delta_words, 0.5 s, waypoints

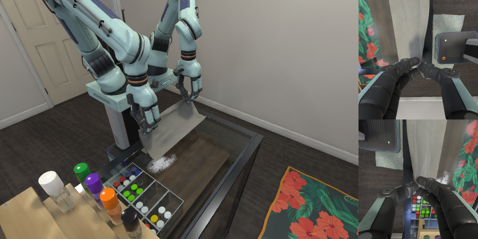R -124 437 518, 2 100 -2, 79 -3 -62, 0, tips 0 -10 176, 15 5 178, -15 6 178. L 38 437 727, 2 100 -1, -79 3 61, 0, tips 0 10 176, 15 -6 178, -15 -6 178. Camera 1487, -1 61 79, 100 1 0

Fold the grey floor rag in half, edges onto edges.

R left 97 down 1 away 72 cw 1t500511495i500491496m500491496 L left 94 down 1 away 70 tipaway 0t500489494i500510495m500511495
